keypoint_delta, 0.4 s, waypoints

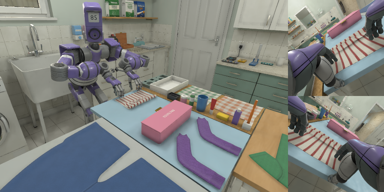R -162 513 1044, 21 97 -15, 70 -26 -67, 56, tips 15 11 124, 21 82 125, 4 82 125, -12 83 121. L -58 513 1152, 15 97 -20, -70 25 67, 60, tips 15 -10 124, 21 -84 125, 4 -84 125, -13 -85 121. Base. Camera 542, 1 45 89, 100 -3 0

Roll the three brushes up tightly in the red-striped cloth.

R501523500497502503503500497t500500500i500500500m500500500r500500500 L502523499495500504501499498m500500500r500500500 B500500500
